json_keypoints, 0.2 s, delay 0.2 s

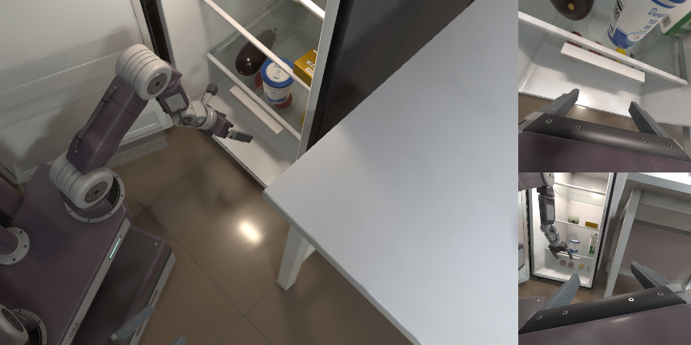R 352 -36 482, 38 92 -7, 85 -32 43, 110. L 270 574 288, 38 41 -83, 89 -41 20, 110. Camera 583 -94 1674, -13 37 -92, 93 36 1
{"right": {"points": [306.7, -146.6, 490.6, 297.5, -15.4, 454.2, 407.5, -56.7, 509.9]}, "left": {"points": [224.7, 525.1, 387.4, 327.5, 547.6, 300.6, 211.9, 601.3, 274.9]}}

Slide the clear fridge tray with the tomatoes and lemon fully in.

{"right": {"points": [306.4, -146.7, 490.5, 297.3, -15.5, 454.3, 407.2, -56.8, 510.0]}, "left": {"points": [204.4, 489.5, 411.6, 308.2, 507.8, 325.0, 193.4, 561.4, 296.2]}}
